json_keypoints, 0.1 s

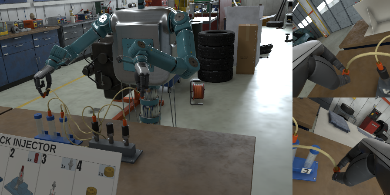R 601 -277 200, 21 13 -97, 92 -36 15, 2, tips 13 35 125, 16 59 126, 7 45 62. L 585 245 243, 33 5 -94, -63 -74 -25, 1, tips 14 -35 124, 16 -58 126, 6 -45 63. Base. Camera 1588 763 630, -84 -42 -34, -43 90 -5
{"right": {"points": [575.7, -293.0, 315.7, 591.3, -273.1, 197.9, 611.2, -281.0, 201.2], "thumb": [13.3, 35.4, 124.7], "index": [16.0, 58.8, 125.9], "middle": [6.9, 45.4, 62.4]}, "left": {"points": [546.0, 239.1, 356.6, 578.8, 236.9, 240.8, 592.1, 252.4, 246.1], "thumb": [14.1, -35.3, 124.1], "index": [15.7, -57.7, 125.9], "middle": [6.4, -44.9, 62.7]}, "base": [0.0, 0.0, 0.000]}

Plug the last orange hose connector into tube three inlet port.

{"right": {"points": [593.0, -302.3, 320.4, 617.2, -263.4, 209.1, 634.9, -272.2, 211.6], "thumb": [16.3, 55.4, 116.7], "index": [19.0, 39.8, 117.8], "middle": [6.8, 44.6, 62.7]}, "left": {"points": [560.2, 219.0, 358.6, 608.5, 205.1, 249.1, 618.8, 221.7, 253.4], "thumb": [19.0, -64.8, 110.4], "index": [21.7, -27.7, 111.0], "middle": [6.4, -44.8, 62.5]}, "base": [-0.1, 0.2, 0.000]}
